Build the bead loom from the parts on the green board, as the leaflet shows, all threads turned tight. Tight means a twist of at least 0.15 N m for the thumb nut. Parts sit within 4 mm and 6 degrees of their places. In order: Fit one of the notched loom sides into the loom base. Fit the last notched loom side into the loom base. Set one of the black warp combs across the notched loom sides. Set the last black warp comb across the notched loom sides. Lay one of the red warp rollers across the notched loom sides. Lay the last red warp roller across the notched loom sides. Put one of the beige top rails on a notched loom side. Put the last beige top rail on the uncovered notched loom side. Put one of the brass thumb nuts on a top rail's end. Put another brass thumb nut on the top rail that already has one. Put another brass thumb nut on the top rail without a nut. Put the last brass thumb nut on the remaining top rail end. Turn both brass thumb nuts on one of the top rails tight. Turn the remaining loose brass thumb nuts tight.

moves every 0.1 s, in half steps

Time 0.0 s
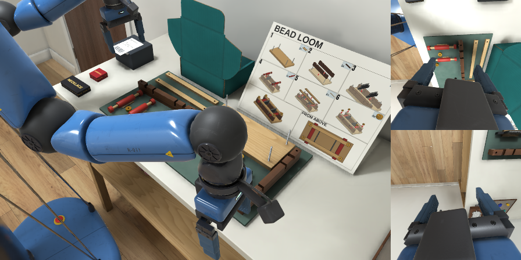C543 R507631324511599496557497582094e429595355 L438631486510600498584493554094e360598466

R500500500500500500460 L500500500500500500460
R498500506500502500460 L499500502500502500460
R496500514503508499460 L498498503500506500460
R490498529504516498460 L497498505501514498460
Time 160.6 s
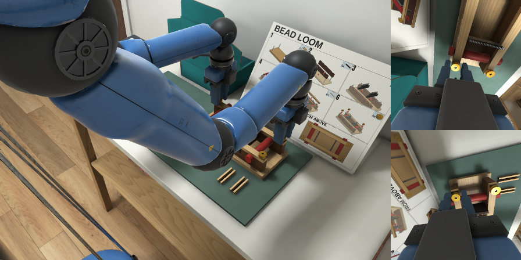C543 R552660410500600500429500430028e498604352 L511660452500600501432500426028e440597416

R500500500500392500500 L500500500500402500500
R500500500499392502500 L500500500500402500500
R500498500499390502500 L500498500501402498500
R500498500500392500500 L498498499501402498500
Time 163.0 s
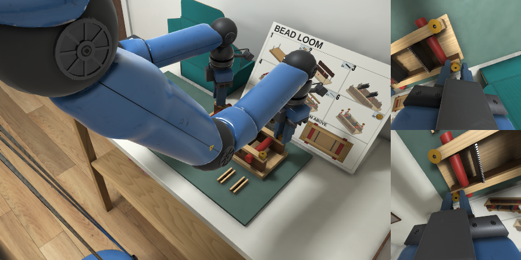C543 R553660411501600500447501585020e498604352 L511660452499600501480499598027e440597416

hold
hold
hold
R500500500500546500500 L500498500500542500500
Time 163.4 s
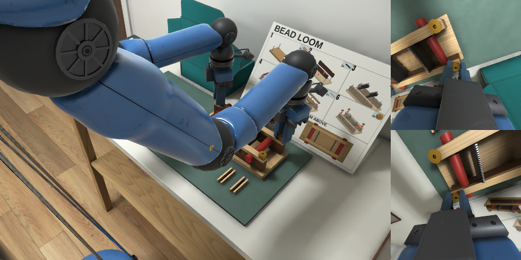C543 R553660411501600500450501587020e498604352 L511660452499600501484499599019e440597416

R500500500500592500500 L500498500500584500500
R500500500500606500500 L500500500500598500500
R500500500500608500500 L500500500500598500500
R500500500500608500500 L500500500500598500500
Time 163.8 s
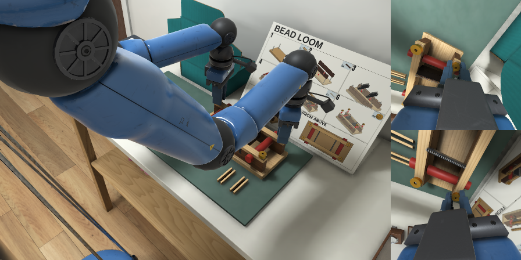C543 R553660410500600499519501598020e498603352 L511660452500600501546499589019e440597416

R500500500501608498500 L500498500499598502500
R500500500501608498500 L500498500499598502500
R500500500501608498500 L500498500500598500500
R500500500501608498500 L500500500500598500500
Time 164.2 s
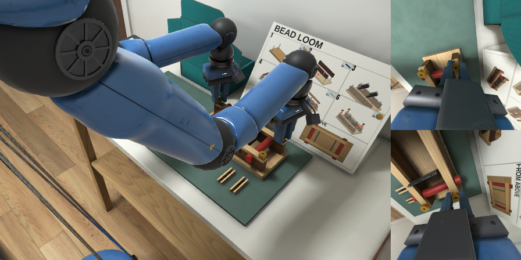C543 R553660410500600499590500545020e498604352 L511660452500600501597500525019e440597416

R500500500501608498500 L500500500500598500500
R500500500501608498500 L500500500500598500500
R500500500501610498500 L500500500500598500500
R500500500501610498500 L500500500500598500500
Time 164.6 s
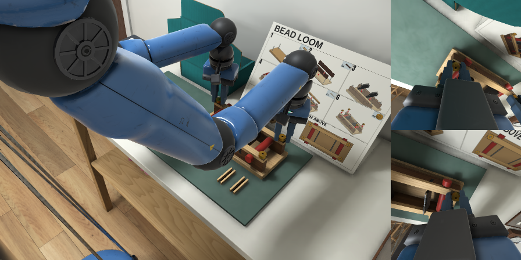C543 R553660410500600499597500474020e498603352 L511660452500600501592500461019e439597416

R500500500501608498500 L500500500499598502500
R500500500501608498500 L500500500501598503500
R500500500500608500500 L500500500502598501500
R500500500500608500500 L500498500500600500500
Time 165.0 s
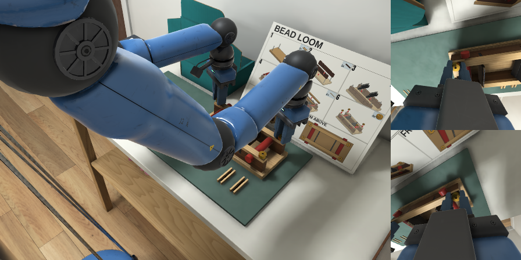C543 R553660410500600500538500407020e498604352 L511660452500600500533500405019e440597416

R500500500500608500500 L500498500500598500500
R500500500500608500500 L500498500500598500500
R500500500500608500500 L500498500500598500500
R500500500498608499500 L500498500500598500500
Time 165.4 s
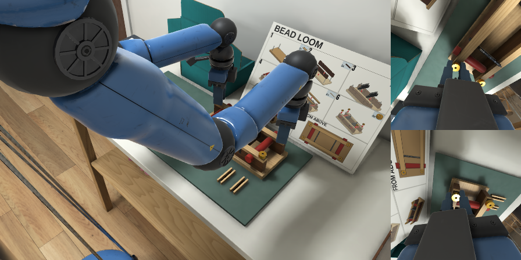C543 R553660411500600500458500409020e498604352 L511660452500600500460500409019e440597416

R500500500498610499500 L500498500500598500500
R500500500501610498500 L500498500502598501500
R500500500501608498500 L500498500502598501500
R500500500500608500500 L500498500500600500500
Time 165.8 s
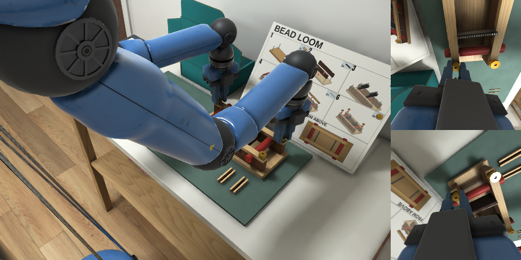C543 R553661411500600500405500469020e498604352 L511660452500600501408500460019e439597416

R500500500501608498510 L500498500499600502510
R500500500501608498508 L500498500499598502500
R500498500500594500500 L500498500500584500500
R500498500500520500500 L500498500500512500500
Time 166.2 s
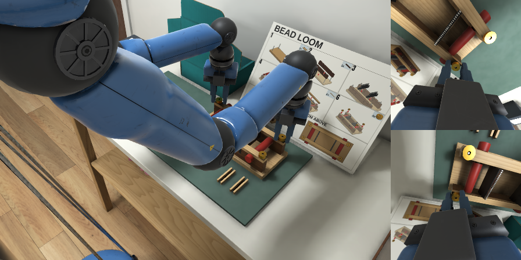C543 R553660411500600500407500537025e498604352 L511660452500600500402500521029e440597416

R500498500500442500500 L500500500500436500500
R498500499500408500500 L498500499500400500500
R498500499500400500500 L498500499500394500500
R498500499500400500500 L498500499501394498500
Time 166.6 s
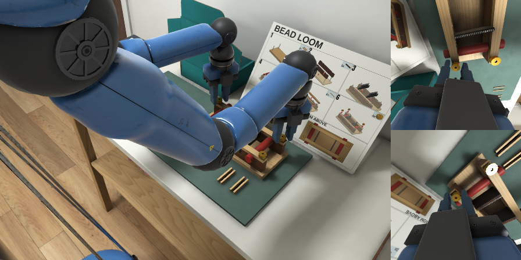C543 R553660411500600500405500470028e498604352 L511660452500600500413500451029e440597416

R500500500500400500500 L500500500501394498500
R500500500500400500500 L500500500500394500500
R500498500500400500500 L500498500500394500500
R500498500499400502500 L500500500500394500500
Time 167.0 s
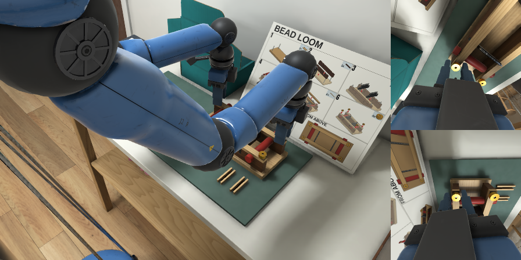C543 R553660411500600500451500413028e498604352 L511660452500600501475501403029e440597416

R500500500497400501500 L498500499500394500500
R500500500500400500500 L500498500500394500500
R498498499500400500500 L500500500500394500500
R498498499500400500500 L500500500501394498500
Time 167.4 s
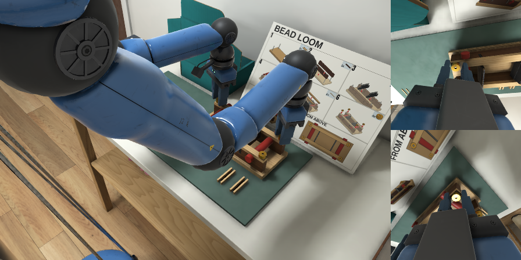C543 R553660411500600500525499403028e498604352 L511660452499600501553501415029e440596416

R500500500500400500500 L498500499501394498500
R500500500500400500500 L498500499498394499500
R500500500500402500500 L500498500498394499500
R500500500499400502500 L500498500501394498500
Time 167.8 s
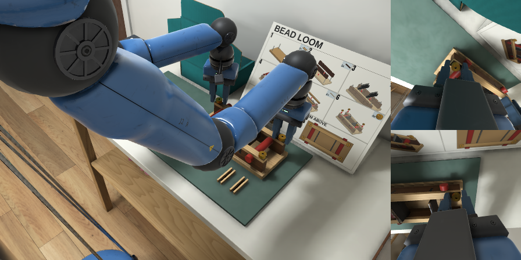C543 R553661411500600500585500447028e498604352 L511660452500600500598500479029e440597416

R498500499499400502500 L500500500501396498500
R498498499500400500500 L498500499500394500500
R500498500500400500500 L500498500500394500500
R500498500500400500500 L500498500500394500500
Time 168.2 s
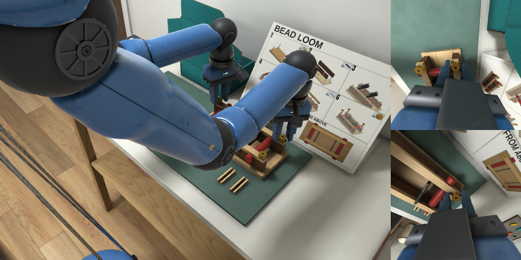C543 R553660411500600500598500520028e498604352 L511660452500600501583500556029e440597416

R500500500500400500500 L500500500501394498500
R500500500500400500500 L500500500501394498500
R500500500500402500472 L498500499500394500471
R498498499500400500500 L500498500500394500500
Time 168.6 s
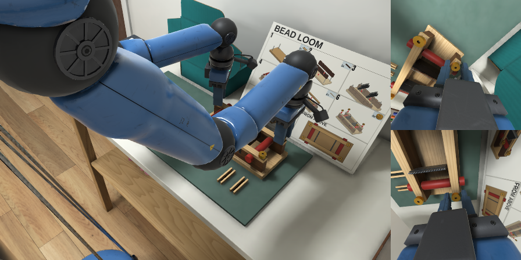C543 R553661411500600500558500582028e498604352 L511660452499600501517499599029e440597416

R498498499500406500500 L500498500501402498500
R500500500500442500500 L500500500501440498500
L498500499500478500500
hold
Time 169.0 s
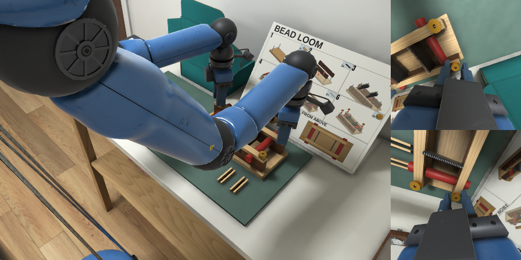C543 R553661411500600500526500597028e498604352 L511660452500600501479499598029e440597416

hold
hold
L500500500
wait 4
L500502500
hold
hold
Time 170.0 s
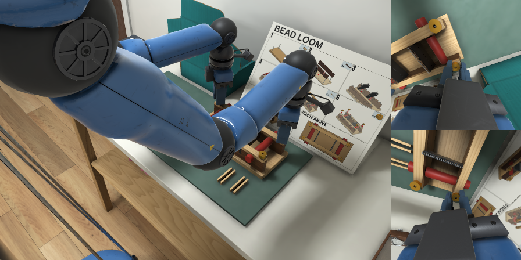C543 R553661411500600500526500597020e498603352 L511660452500600501480499598020e440597416

R500498500500528500500 L500502500500546500500
R500498500500556500500 L500502500500592500500
R500498500500566500500 L500502500500606500500
R500498500500566500500 L500502500499608502500
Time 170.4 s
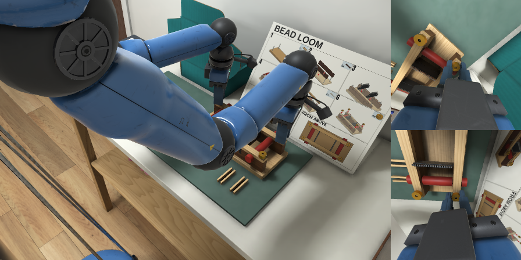C543 R553661411500600500556500583020e498603352 L511660452500600501532499595020e439597416

R500498500500566500500 L500502500499608502500
R500498500501568498500 L500502500500608500500
R500498500501568498500 L500502500500608500500
R500498500500566500500 L500502500499608502500
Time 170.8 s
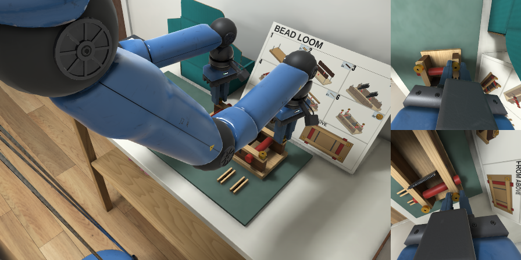C543 R553661411500600500590500544020e498604352 L511660452500600501591499542020e439597416

R500498500500566500500 L500502500499608502500
R500498500500568500500 L500502500499608502500
R500498500500568500500 L500502500500608500500
R500498500500568500500 L500500500500610500500
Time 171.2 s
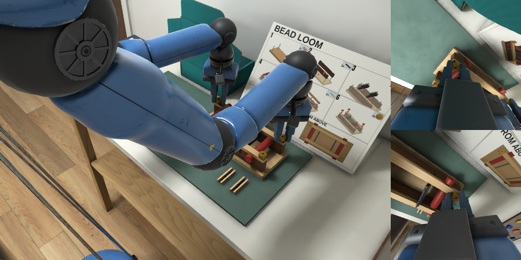C543 R553661411500600500600500496020e498604352 L511660452500600500593500463020e439597416

R500498500500568500500 L500500500502610501500
R500498500500570500500 L500500500502608501500
R498498499500570500500 L500500500499608502500
R498498499500568500500 L500500500499608502500
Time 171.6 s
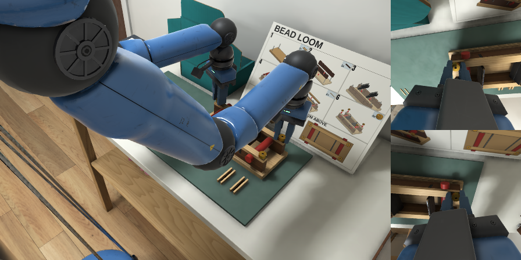C543 R553661410500600500585500447020e498604352 L511660452500600500536500407019e440597416

R500500500500566500500 L500500500500608500500
R500500500498568499500 L498500499500608500500
R500500500498570499500 L498500499502608501500
R500500500501566498500 L500500500502604501500
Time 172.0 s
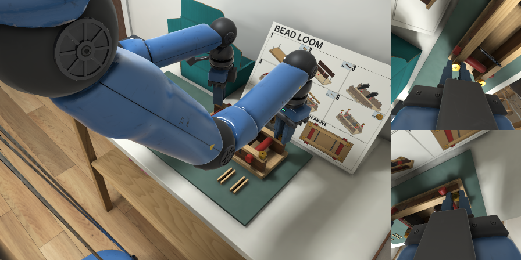C543 R553660411500600499554499416019e498603352 L511660452500600500468500405020e440597416

R498500499501542498500 L500500500500566500500
R498500499500516500500 L500500500500524500500
hold
hold
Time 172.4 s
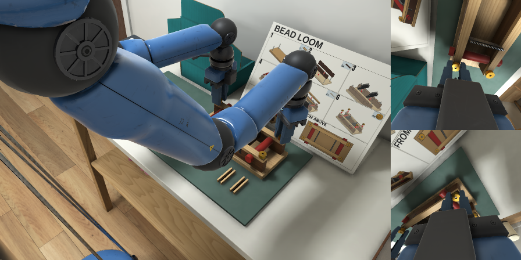C543 R553660411501600500533500405020e498604352 L511660452500600501434500425019e440597416

R500500500500538500500 L500500500500538500500
R500500500500568500500 L500500500500568500500
R500500500500550500500 L500500500500548500500
R500498500500520500500 L500500500500518500500
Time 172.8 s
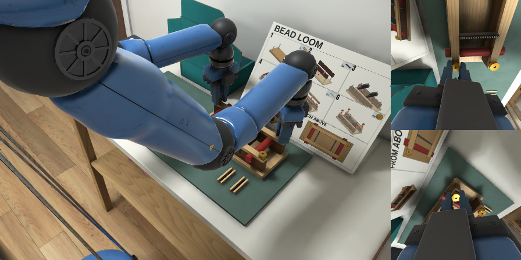C543 R553661411500600500501500400020e498604352 L511660452500600501415500448019e440597416

hold
hold
hold
hold
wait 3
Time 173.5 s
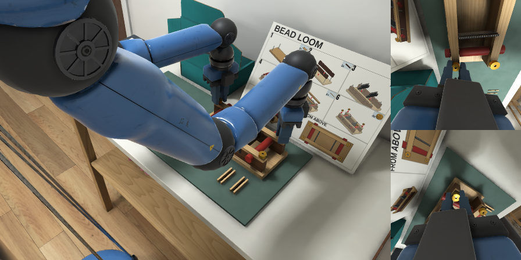C543 R553661411500600500499500400019e498604352 L511660452500600500414500449019e440597416

R500496500500544500500 L500500500500546500500
R500496500500588500500 L500500500500592500500
R500498500501602498500 L500500500500606500500
R499498502501600498510 L500500500500600500510
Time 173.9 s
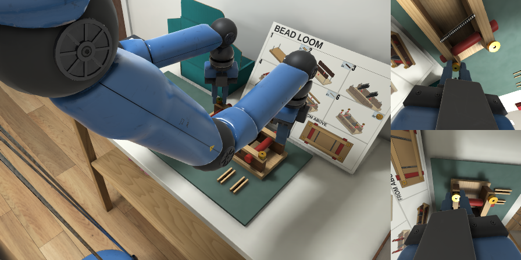C543 R553660410501600500442500418020e498604352 L511660452500600500400500509019e440597416

R499498502500564500500 L499500502500564500500
R501498503500524500500
R502498501
hold
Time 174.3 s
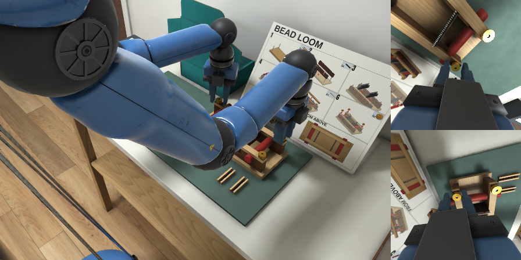C543 R553660411500600500428500431030e498604352 L511661452500600500404500527030e440597416

L500500500
R498498499 L500496500
R498486499 L500486500
R499474497500498500510 L498476499500498500510
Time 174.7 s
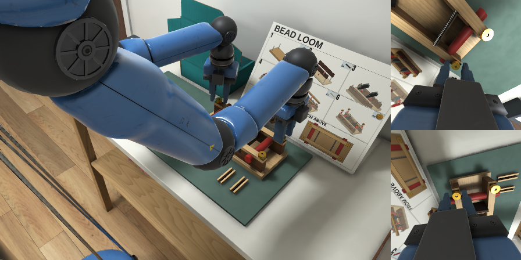C543 R553658410500600499428500431030e498604352 L511659452500600500404500527037e440597416

R500468493502492497500 L496470499501492498500
R502468487503484495500 L493470500502486497500
R505474479506476492500 L489478502502478497500
R506480473507470490500 L486488503503470495500
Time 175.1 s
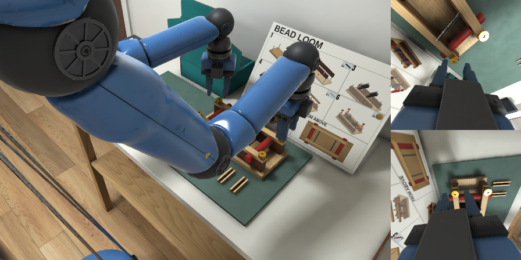C543 R553652407505600503439506421040e496606349 L509653453502600502401502514040e437599415

R506484470506466487500 L485492504502466494500
R506484470506466487500 L484492506502464494500
R506484470504466486500 L484492506503464492500
R506484470504466486500 L483492503503466492500
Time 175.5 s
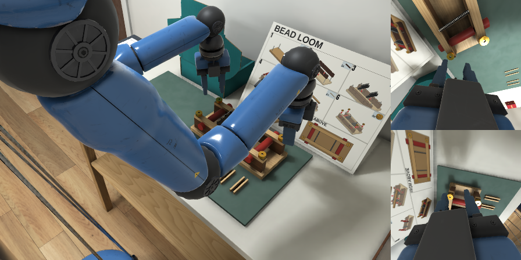C543 R555648400514599510462515409040e492611342 L506652454507600505401507487040e432603414

R506484470503466485500 L483492503500466493500
R506484470504466483500 L482492505500464493500
R507484471504466483500 L484492506501464491500
R505484472501468484500 L485492504501466491500
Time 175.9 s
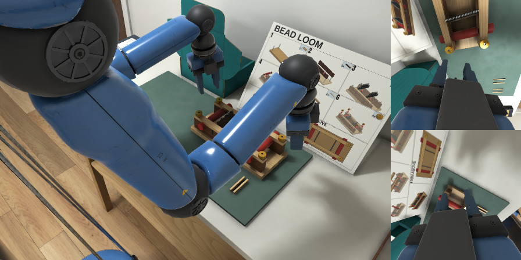C543 R556645395521596517486520403040e487614335 L502650455511599508408513464040e427606412

R505484472500470483500 L485492504500466493500
R505486475500472486500 L482492505498464492500
R504490483499480490500 L484492506499464490500
R502494489500490493500 L485492504498466492500
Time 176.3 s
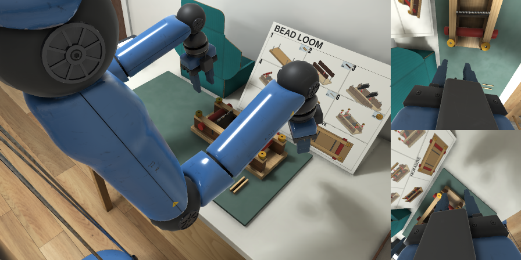C543 R557642389528594522509520402040e483616330 L499648456516598511424519438040e423609410

R501498496501496496500 L485492504497466491500
L483492503498466489500
L483492503498466489500
L484492506497466491500
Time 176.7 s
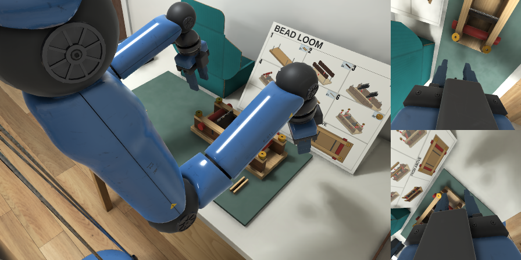C543 R557642389529593523510520403040e482616329 L495646457520597514445523420040e418611409

L484492506497466491500
L483492503497466491500
L483492503496466488500
L485492504496466488500
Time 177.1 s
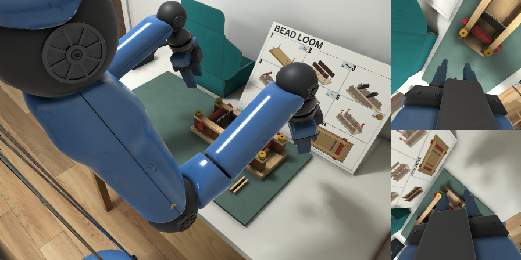C543 R557642389529593523510520403040e482616329 L492645458524596516466524409040e414613407

L483492503495466489500
L485490504493466488500
L485492504493470488500
L488494504495474489500
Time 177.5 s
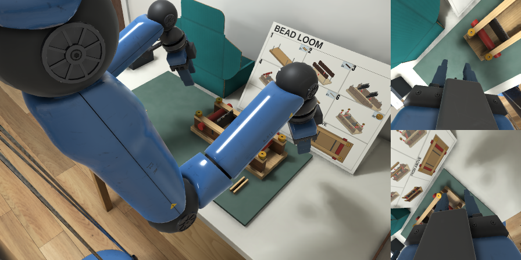C543 R557642389529593523510520403040e482616329 L488643459528594519495521402040e410615405

L491496503497480493500
L494498501498488496500
L497498501
hold
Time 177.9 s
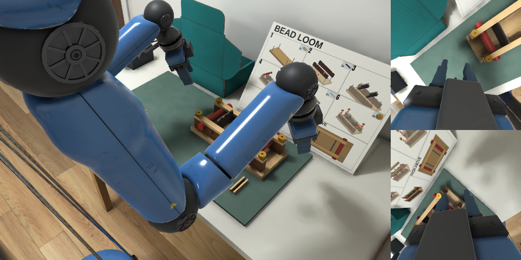C543 R557642389529593523510520403040e482616329 L487643459529593520503520402040e408615405

hold
hold
hold
hold
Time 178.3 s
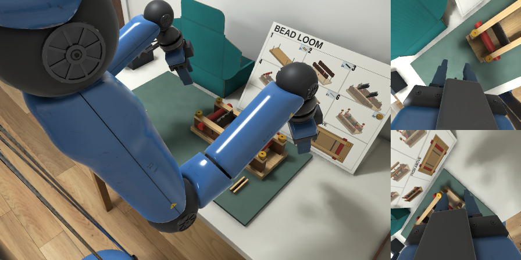C543 R557642389529593523510520403040e482616329 L487643459529594520503520402040e408615405

hold
hold
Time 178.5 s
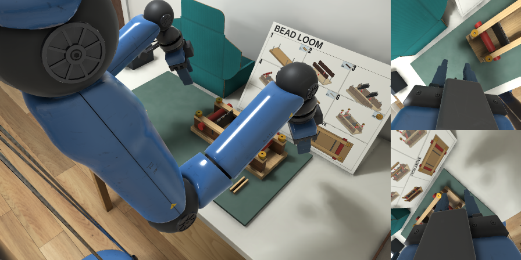C543 R557642389529593523510520403040e482616329 L487643459529594520503520402040e408615405

hold
L500498500
done
